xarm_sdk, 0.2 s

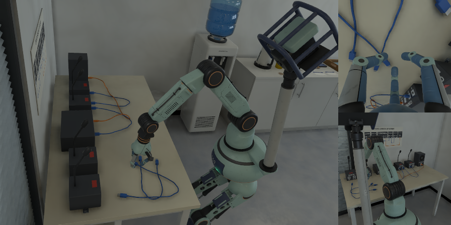R 514 29 827, 10 -7 -99, 95 -28 12, 36, tips 0 -26 146, 23 13 147, -22 13 146. Base. Camera 833 1036 1821, -34 -77 -54, -94 31 14
arm.set_servo_cartesian([514.4, 29.2, 827.0, 173.3, 2.5, 73.6])
arm.set_gripper_position(214)
arm.move_thumb(0.0, -25.6, 146.4)
arm.move_index(22.6, 12.9, 146.6)
arm.move_middle(-22.4, 13.1, 146.2)
base.move(0.0, 0.0, 0.0)

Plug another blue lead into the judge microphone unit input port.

arm.set_servo_cartesian([496.5, 2.2, 806.8, 173.4, 2.9, 64.9])
arm.set_gripper_position(213)
arm.move_thumb(0.0, -25.9, 146.4)
arm.move_index(22.8, 13.6, 146.6)
arm.move_middle(-22.4, 13.2, 146.2)
base.move(-0.1, 0.0, 0.0)
